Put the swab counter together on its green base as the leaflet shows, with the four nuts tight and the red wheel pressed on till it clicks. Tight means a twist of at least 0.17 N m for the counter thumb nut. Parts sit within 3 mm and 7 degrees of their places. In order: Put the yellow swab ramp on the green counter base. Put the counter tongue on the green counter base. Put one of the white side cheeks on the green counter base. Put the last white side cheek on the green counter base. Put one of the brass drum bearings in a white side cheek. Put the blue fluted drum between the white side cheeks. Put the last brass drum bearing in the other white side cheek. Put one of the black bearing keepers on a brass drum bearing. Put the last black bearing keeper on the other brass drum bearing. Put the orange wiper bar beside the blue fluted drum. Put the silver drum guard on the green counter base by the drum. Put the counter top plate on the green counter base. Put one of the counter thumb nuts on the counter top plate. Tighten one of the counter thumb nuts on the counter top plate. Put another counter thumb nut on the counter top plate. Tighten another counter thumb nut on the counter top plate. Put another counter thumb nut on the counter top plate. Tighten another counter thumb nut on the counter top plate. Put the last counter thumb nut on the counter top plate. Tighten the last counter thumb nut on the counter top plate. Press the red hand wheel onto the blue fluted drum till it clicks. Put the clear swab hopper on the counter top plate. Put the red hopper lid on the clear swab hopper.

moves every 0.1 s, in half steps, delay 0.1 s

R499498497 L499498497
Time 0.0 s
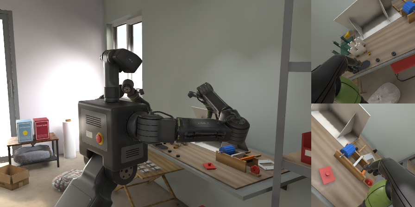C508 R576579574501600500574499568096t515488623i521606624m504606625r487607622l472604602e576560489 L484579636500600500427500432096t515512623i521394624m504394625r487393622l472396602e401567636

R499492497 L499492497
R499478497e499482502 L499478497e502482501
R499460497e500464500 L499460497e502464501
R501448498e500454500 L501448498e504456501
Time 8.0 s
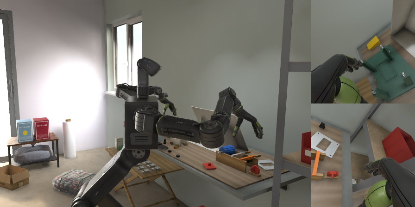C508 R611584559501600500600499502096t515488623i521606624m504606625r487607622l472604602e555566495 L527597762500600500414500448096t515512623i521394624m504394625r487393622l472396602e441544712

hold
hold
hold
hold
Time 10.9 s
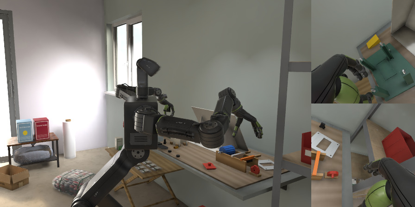C508 R611584559501600500600499502096t515488623i521606624m504606625r487607622l472604602e555566496 L526601764500600500414500448032t516477624i523430625m506429625r490460566l479461559e441546713

L495562502t500501500
L498558499
L501554498
L501552498
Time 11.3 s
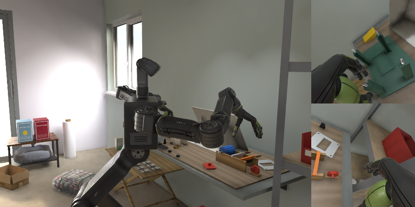C508 R611584560501600500600499502096t515488623i521606624m504606625r487607622l472604602e555566496 L525614765500600499415500448036t515478624i524428625m506428625r490460566l478461560e442548714

L501544498
L501532498
L501518498
hold
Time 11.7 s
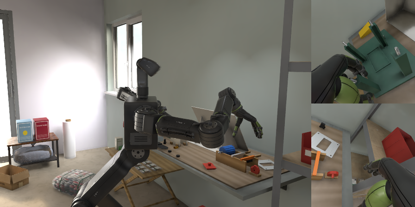C508 R611584559501600500600499502096t515488623i521606624m504606625r487607622l472604602e555566496 L525624765500600499415500448036t515478624i524428625m506428625r490460566l478461560e444550716

hold
Lt500498500i500502500m500502500
Lt500495500i500505500m500505500
hold
Lt500496500i500505500m500505500
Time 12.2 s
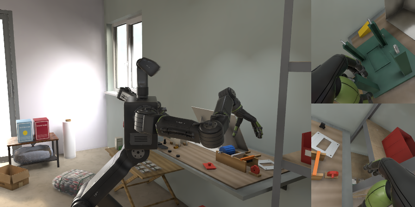C508 R611584559501600500600499502096t515488623i521606624m504606625r487607622l472604602e555566496 L525625765500600499415500448032t515477624i524430625m506429625r490460566l478461560e444550716

Lt500496500i500505500m500505500
Lt500496500i500505500m500505500
Lt500496500i500505500m501505500
Lt500496500i500505500m501505500
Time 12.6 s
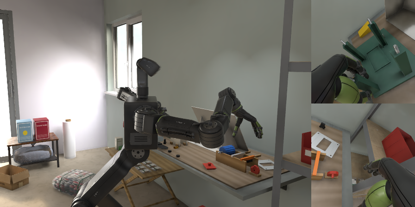C508 R611584559501600500600499502096t515488623i521606624m504606625r487607622l472604602e555566496 L525625765500600499415500448020t515471624i524436625m506436625r490460566l478461560e444550716

Lt500496500i500505500m500505500
Lt499500500i500505500m500506500
Lt500491497i499504498m499505497r500500499l501500499
Lt502478492i498510496m499510495r500500497l501500497
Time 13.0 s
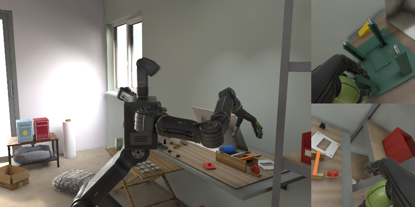C508 R611584559501600500600499502096t515488623i521606624m504606625r487607622l472604602e555566496 L525625765500600499415500448014t515470625i524440626m507440626r490460566l478461560e444550716

Lt504466485i497515493m499515491
Lt504467485r500500497l501500497
Lt504467485i497517493m499516492r500500497l501500497
Lr500500497
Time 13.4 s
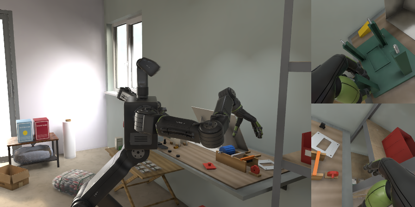C508 R611584559501600500600499502096t515488623i521606624m504606625r487607622l472604602e555566496 L525625765500600499415500448011t515467624i523441625m507441625r490460563l479461556e444550716

Lr500500497l500500498
Lr500500497l500500498
L492496499
L484496498r500499497l500499498
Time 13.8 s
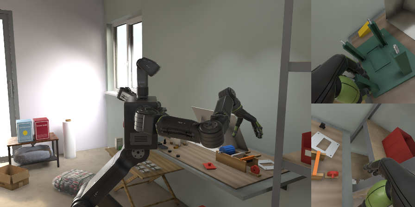C508 R611584559501600500600499502096t515488623i521606624m504606625r487607622l472604602e555566496 L525625765500600499415500448011t515467624i523441625m507441625r490460560l479461554e444550716

L475496499
L467496499m498518490
L462496499501498503500t502471487i497521492m498520490r499499499l500499499
L469496497i497524491m500507497
